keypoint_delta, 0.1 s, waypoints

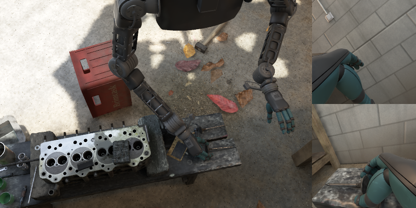R 249 1415 485, 73 68 5, 14 -8 -99, 44, tips 15 18 124, 24 76 125, 7 76 125, -10 40 66. L 489 1154 496, 19 71 -68, -19 70 69, 96, tips 15 12 123, 21 -106 124, 4 -106 125, -13 -107 122. Base. Camera 1432, 0 89 46, 100 0 0

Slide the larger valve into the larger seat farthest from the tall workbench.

R500503500501500496499501504m499499500r500500500 L499500500501500500501500500i500500500m500500500 B500500500
